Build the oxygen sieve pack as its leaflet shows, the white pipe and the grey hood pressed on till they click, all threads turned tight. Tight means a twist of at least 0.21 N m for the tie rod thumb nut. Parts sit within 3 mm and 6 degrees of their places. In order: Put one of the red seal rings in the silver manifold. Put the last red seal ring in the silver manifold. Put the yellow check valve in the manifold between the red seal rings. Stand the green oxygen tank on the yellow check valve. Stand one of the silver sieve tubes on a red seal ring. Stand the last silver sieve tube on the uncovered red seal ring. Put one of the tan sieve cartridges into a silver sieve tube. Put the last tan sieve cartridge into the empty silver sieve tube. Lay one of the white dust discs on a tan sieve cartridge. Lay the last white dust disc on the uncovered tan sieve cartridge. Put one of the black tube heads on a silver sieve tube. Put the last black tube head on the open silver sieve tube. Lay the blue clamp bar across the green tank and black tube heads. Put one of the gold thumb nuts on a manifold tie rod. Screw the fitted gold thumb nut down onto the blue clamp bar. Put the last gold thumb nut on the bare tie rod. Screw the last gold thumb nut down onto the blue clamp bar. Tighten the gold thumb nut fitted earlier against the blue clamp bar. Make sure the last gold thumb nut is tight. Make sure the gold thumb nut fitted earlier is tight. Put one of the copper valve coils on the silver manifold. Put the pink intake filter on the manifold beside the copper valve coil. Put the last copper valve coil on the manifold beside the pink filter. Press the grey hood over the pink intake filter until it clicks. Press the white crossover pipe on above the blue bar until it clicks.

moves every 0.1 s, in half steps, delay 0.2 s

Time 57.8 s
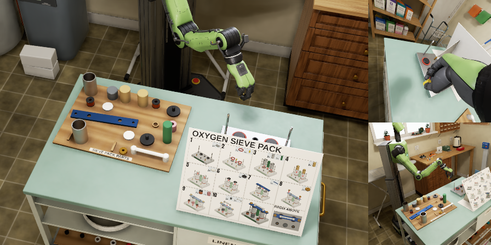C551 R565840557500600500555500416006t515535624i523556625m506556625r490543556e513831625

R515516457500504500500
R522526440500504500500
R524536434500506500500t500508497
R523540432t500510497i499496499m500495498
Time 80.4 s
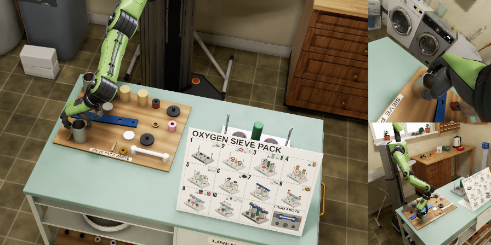C551 R418855526500600500401500513052t515513625i524580625m507580626r490540566e455798597

Ri500495500m500494500
Rt500504499i499499500m500499499
Rt501513499i499498500m500498499r500500498
Rt501520497i499496499m499495498r500500497
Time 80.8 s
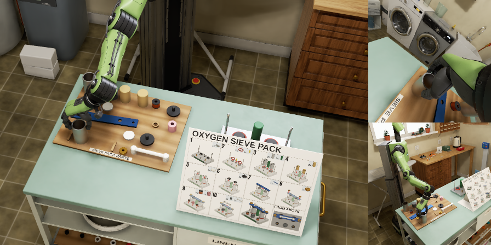C551 R418855526500600500401500513048t515512625i524575625m507575626r490540566e455798597

Ri499493499m499492498r500500497
Rt501518497i499490499m500490498r500500497
Rt501517497r500500497
Rr500500497
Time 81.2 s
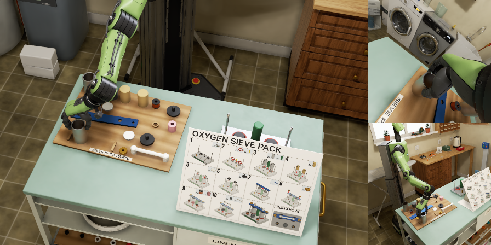C551 R418855526500600500401500513045t515517624i523576625m506577625r490541563e455798597

Rr500501497
hold
Ri499491498r500501497
R502496501
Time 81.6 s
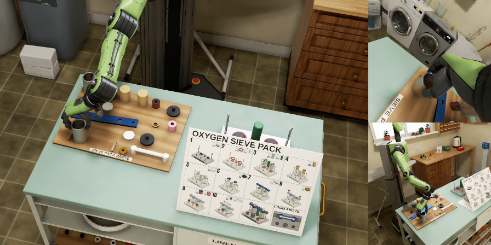C551 R418855526500600500401500513044t515517624i524576626m507576625r490541559e455798597

R511476500500504500500
R524452499500508500500t500518497r500501499
R555442498
R585444502500498500500
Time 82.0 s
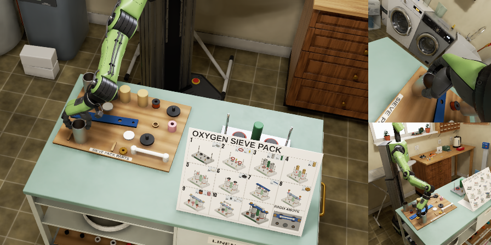C551 R420852526500600500401500515044t515517624i524575625m507576625r490542556e454798597

R602452504500486500500
R602458504500474500500
R592466502501466498500
R581470502501464498500
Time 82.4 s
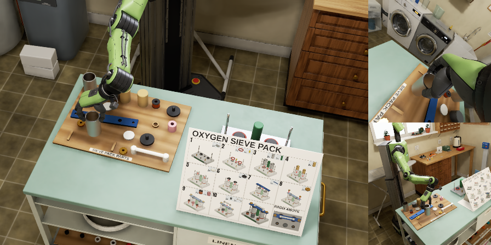C551 R437841527499600500400499510044t515517624i524575625m507576625r490543556e456803599

R575474502501462498500
R568478502501460498500
R567480499501460498500
R563480499501462498500
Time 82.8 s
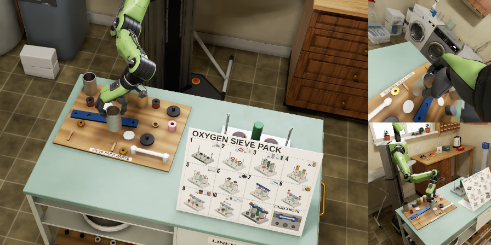C551 R454835527499600500401499483044t514517624i524575625m507576625r490543556e458807601

R563480499500462500500
R563482499500462500500
R565482500500462500500
R565480500500462500500
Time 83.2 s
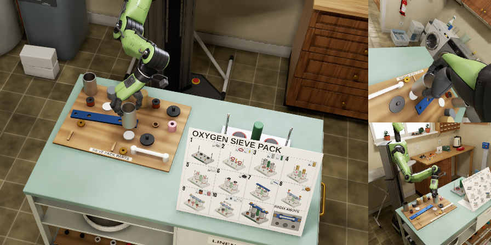C551 R467831527500600500410499456044t514517624i524575625m507576625r490543556e461810602

R566482501500462500500
R567482499500462500500
R571482500501462498500
R571480500500462500500
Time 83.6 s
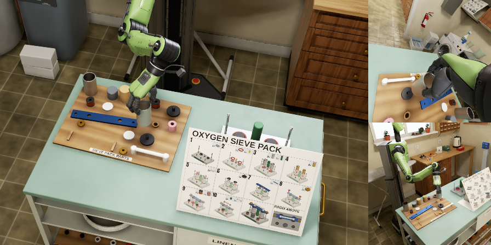C551 R480827528499600500426499433044t514517624i524575625m507576625r490543556e466813602

R573480501500462500500
R575482500500462500500
R578482499500462500500t502518497
R580482500500462500500
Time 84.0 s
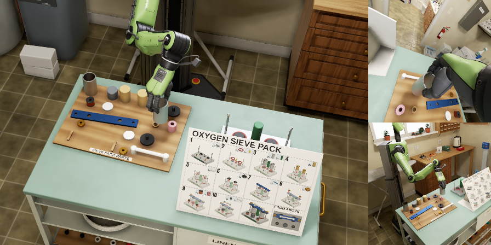C551 R495823528500600500448500415044t514517624i524575625m507576625r490543556e474814601

R584482501500462500500
R586482500500462500500
R590482502500462500500
R592482500500462500500
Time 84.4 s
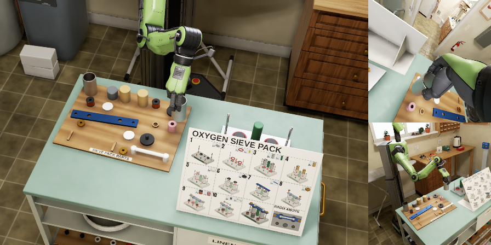C551 R511820528500600500474500404044t515517624i524575625m507576625r490543556e485815601

R594484501500462500500
R599486501500462500500
R604488503499462497500
R609490503499462497500
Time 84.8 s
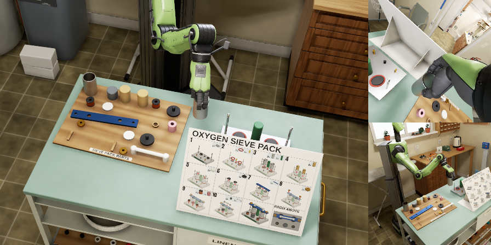C551 R531817528499600500502500400044t515517624i524575625m507576625r490543556e499813600

R610498501500464500500
R607512502500466500500
R584544501498474499500
R555574503498484499500
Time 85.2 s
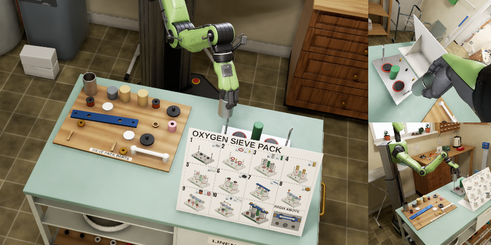C551 R553816528500600500529501404044t515517624i524575625m507576625r490543556e513809602

R525598502
R508604501501498498500
R501592503
R499570502
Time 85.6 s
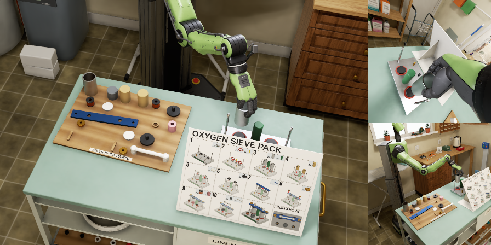C551 R563832529500600500539500408044t515517624i524575625m507576625r490543556e515814607

R500538500
R500512500
hold
hold
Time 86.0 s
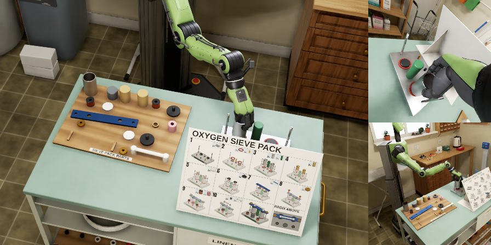C551 R563844529500600500539500408044t515517624i524575625m507576625r490543556e514817609

R502506501499498502500
R503516499499496502500
R503520499499496502500
R503518499
hold
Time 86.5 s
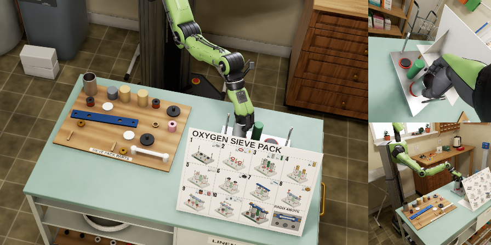C551 R563847529499600500540500408044t515517624i524575625m507576625r490543556e514818609

R499504502
hold
hold
Rt501513498i500493499m499493498
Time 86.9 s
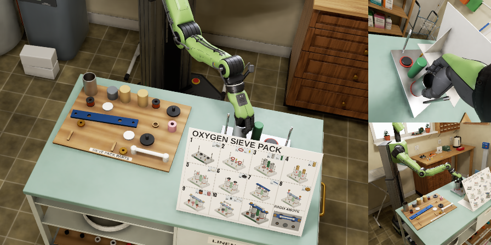C551 R564849529499600500541500409044t515517624i524575625m507576625r490543556e514818610

Rt500505500i500498500m500498500
Rt500499500i500501500m500501500
Rt500498500i500502500m500502500
Rt500497500i500503500m500503500
Rt500496500i500504500m500504500
Ri500505500m500504500r500498504
Rr500497506
Rr500498508
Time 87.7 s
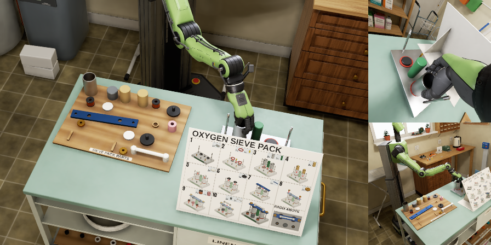C551 R563848529499600500541500409054t515512625i524580625m506581626r490543556e514818610

hold
R500496500r500500504
R500474500
R500446500
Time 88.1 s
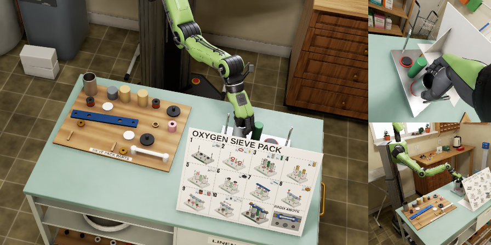C551 R563848529499600500541500409057t515511625i524583625m506582626r490540564e514818610

R500418500
R500402500
R500394500
R500396500
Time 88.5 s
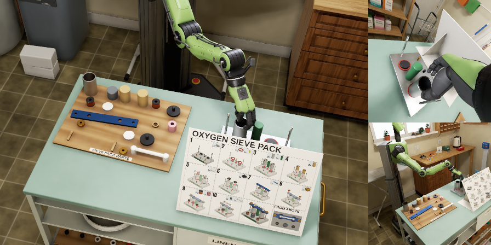C551 R564836528499600499541500409057t515511625i524583625m506582626r490540566e515813606

R500408500
R500428500
R500460500
hold
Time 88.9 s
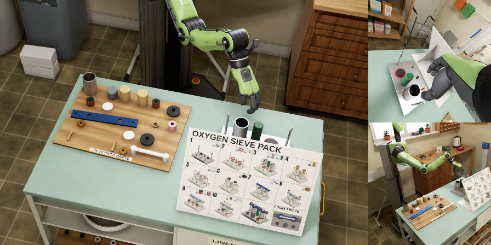C551 R564815529499600499541500409057t515511625i524583625m506583626r490540566e519805601

hold
hold
hold
hold
B500500494
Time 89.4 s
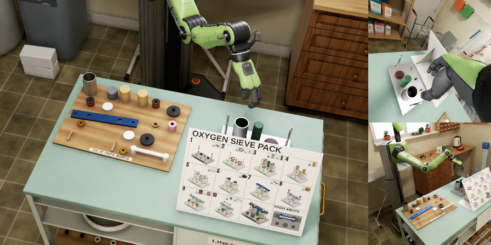C551 R564812529499600500541500409057t515511625i524583625m506583626r490540566e519804601

B500500484
B500500471
R496498499500502500500 B500500460
B500500449
R497498501 B500500440
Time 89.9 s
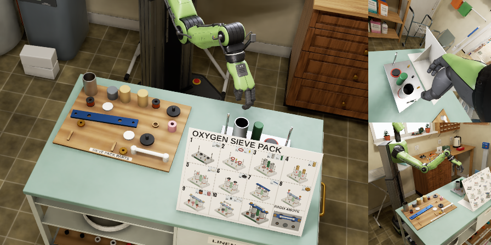C551 R554812526499600500535500406057t515511625i524583625m506583626r490540566e511804600

R499500502 B500500433
B500500427
R498500499 B500500422
B500500420
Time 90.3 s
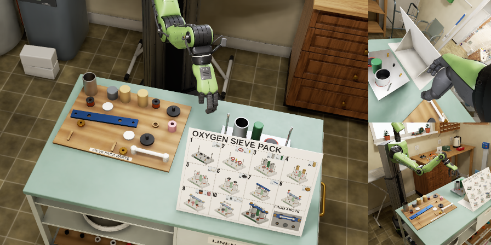C551 R520812521499600500517500402057t515511625i524583625m506583626r490540566e491804602

B500500419
B500500420
B500500423
B500500429
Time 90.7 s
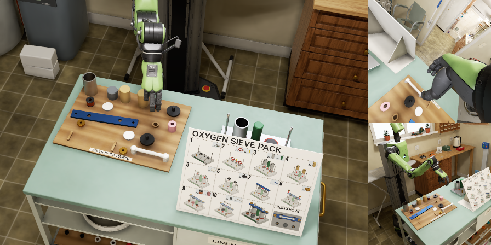C551 R476812524499600500494500400057t515511625i524583625m506583626r490540566e467804610

B500500435
R502500501 B500500442
B500500452
R502500501 B500500463
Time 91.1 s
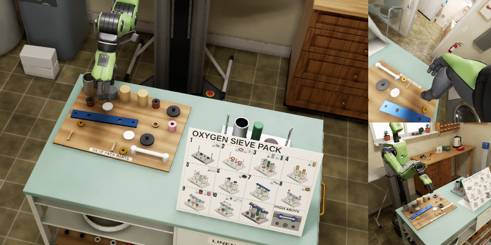C551 R440812535499600500474500404057t515511625i524583625m506583626r490540566e449804620

R503500499 B500500474
B500500486
R503500497500500500500
hold
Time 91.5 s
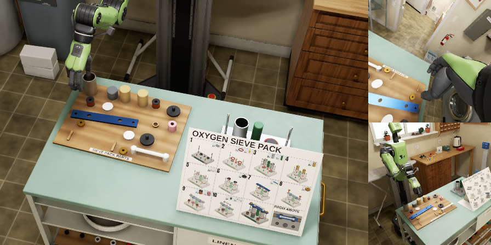C551 R423812543499600500464500407057t515511625i524583625m506582626r490540566e442804626

hold
hold
hold
R500508522500504500500t500498500i500502500m500502500
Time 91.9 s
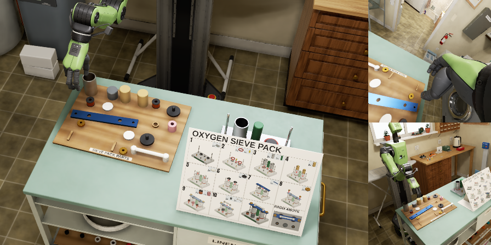C551 R423812542499600500464500407057t515511625i524583625m506582626r490540566e442804625

R500520543500506500500
R496542563500510500500
R494558573500512500500
R495568576501514498500
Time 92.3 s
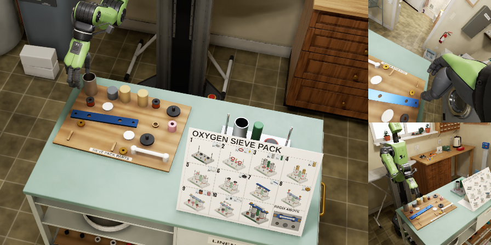C551 R423816550499600500460500408061t515509625i524584625m506584626r490540566e442811631

R496570574501514498500
R496572574501514498500
R495574576500512500500
R495570578502512501500
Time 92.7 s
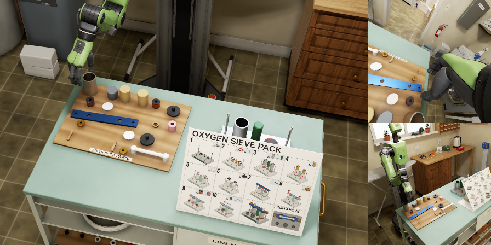C551 R422831566500600500451500413061t515509625i524585625m506584626r490540566e440826646

R495564576503512499500
R497546566501512498500
R498530553500510500500
R498516532500506500500
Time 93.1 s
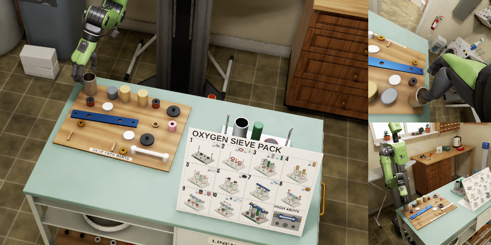C551 R421844582500600500443500418061t515509625i524585625m506584626r490540566e438836664

hold
hold
hold
hold
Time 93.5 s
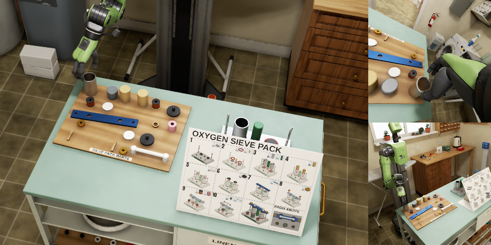C551 R421846586500600500441500419061t515509625i524585625m506584626r490540566e437837668

hold
R500500500
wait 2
R500518500500498500500
R502536501
R502544501500496500500
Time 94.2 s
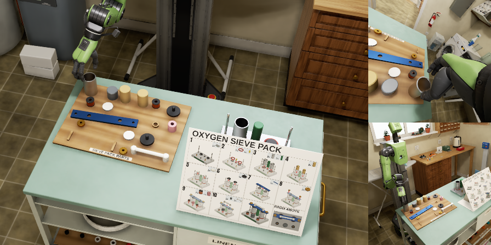C551 R420847585500600500441500419061t515509625i524585625m506584626r490540566e437837669

R502538501500496500500
R500524500
hold
hold
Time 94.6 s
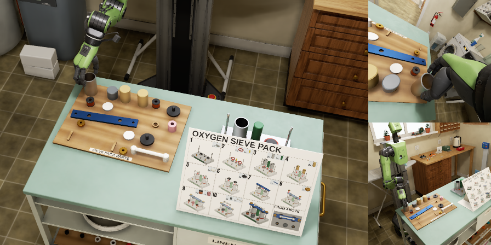C551 R421855586500600500443500418061t515509625i524585625m506584626r490540566e438839672

hold
Rt500505500i500495500m500495500
hold
Ri500495500m500495500
Rt500504500i500495500m500494500
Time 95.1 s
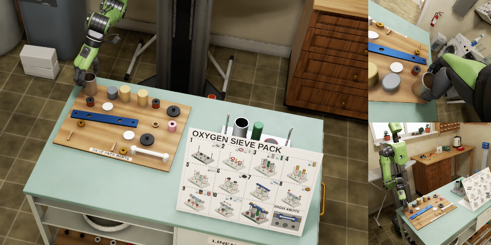C551 R421855585500600500443500418056t515511625i524582625m506582626r490540566e438839672

Rt500504500i500495500m500494500
Rt500504500i500495500m500494500
Ri499499499m500498499
Rt501510498i499496499m500496498r500501498
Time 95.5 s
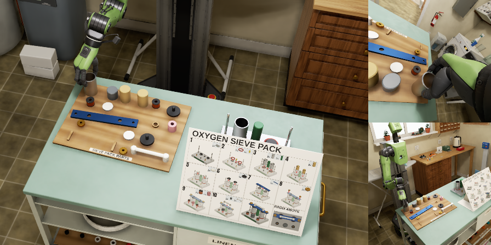C551 R421855585500600500443500418047t515514625i524576626m506576626r490540566e438839672

Rt501517497i499494499m500493498r500500497
Rt501518497i499492499m500492498r500500497
Rt501518497i499490499m500490498r500500497
Rr500500497
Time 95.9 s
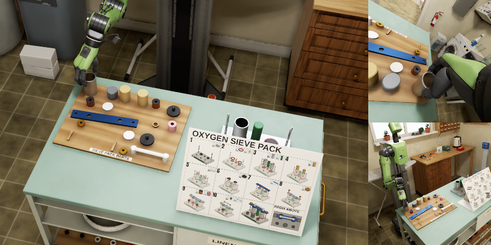C551 R421855585500600500443500418045t515516624i524576625m506576625r490540563e438839672

Rr500500497
Rr500501497
hold
R502488501r500501497
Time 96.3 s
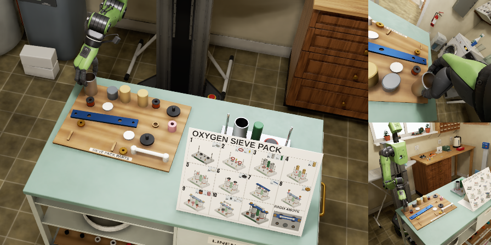C551 R421855585500600500443500418044t515516624i524576625m506575626r490541559e438839672

R502468501500502500500
R501442498500504500500
R501422498500506500500r500501499
R500420500500506500500
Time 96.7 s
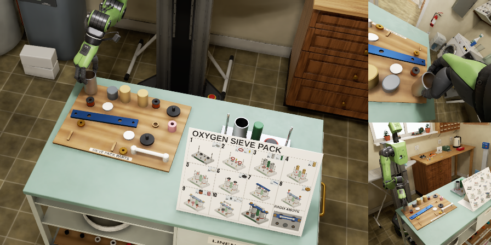C551 R421849586500600500442500419044t515516624i524576625m507575626r490542556e438838670

R500428500
R500450500500502500500
R500474500
hold
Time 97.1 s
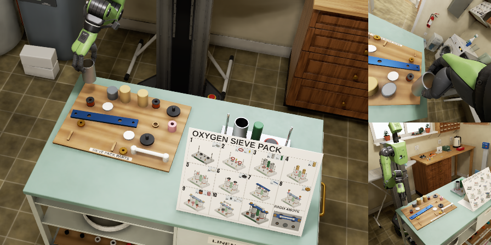C551 R421835585500600500440500420044t515516624i524576625m507575626r490543556e435834662

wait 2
B500500502
B500500509
B500500520
B500500531
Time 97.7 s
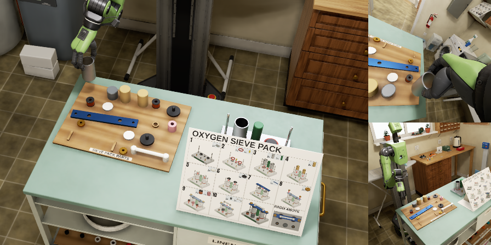C551 R421834585500600500440500420044t515516624i524576625m507575626r490543556e436834661

R503500499 B500500541
R503500499 B500500550
B500500558
R503498499 B500500565
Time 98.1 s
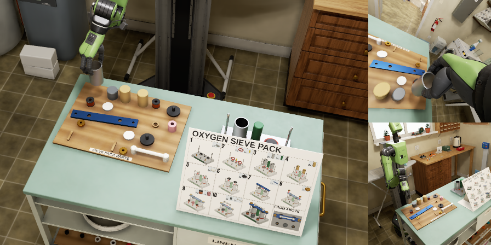C551 R433834577500600500448500415044t515516624i524575625m507575626r490543556e441834652

B500500572
B500500577
B500500580
B500500581
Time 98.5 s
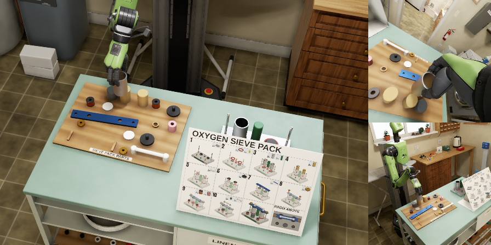C551 R460834564500600500466500406044t515516624i524576625m507575626r490543556e454834639

B500500582
B500500582
Rt500518497i500491499m499491497r500501500 B500500580
B500500576
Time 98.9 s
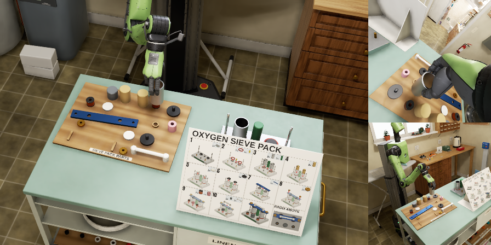C551 R496834556500600500489500401044t515516624i524576625m507575626r490543556e472834628

B500500571
B500500564
B500500557
B500500549
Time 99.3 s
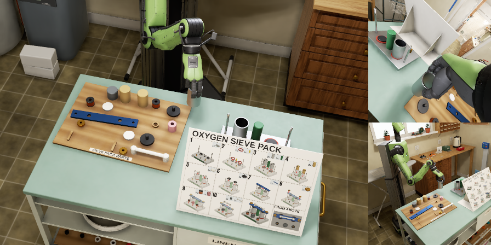C551 R529834557500600500511500401044t514516624i525575626m506575625r490543556e489834621

B500500540
R500500500 B500500529
R498500499 B500500518
B500500508
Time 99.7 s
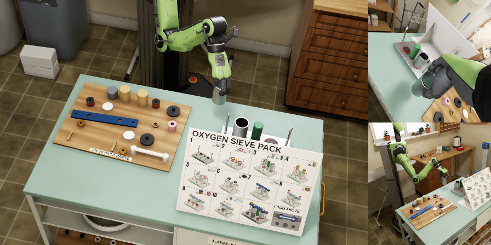C551 R549834561500600500524500403044t514516624i525575626m506574625r490543556e499834619

R497498501
hold
hold
hold
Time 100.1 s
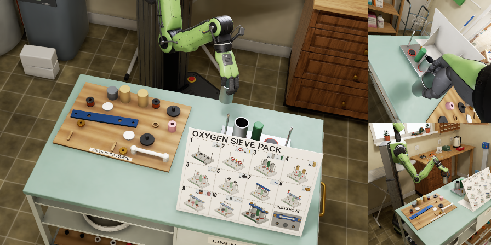C551 R552834561500600500526500404044t514516624i525575626m506574625r490543556e500834619

R513478490500498500500
R527456476500496500500
R548448457500492500500t502518497i498491498
R565454440500488500500
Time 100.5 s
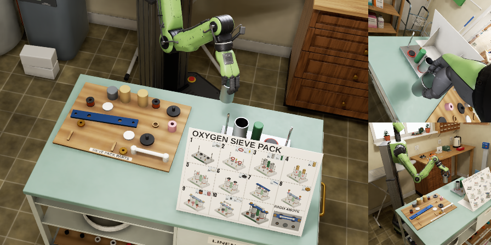C551 R554830559500600500528500404044t514516624i525575626m506574625r490543556e504831616

R575462431500484500500
R577470427500484500500
R573478430498486499500
R572486434498486499500
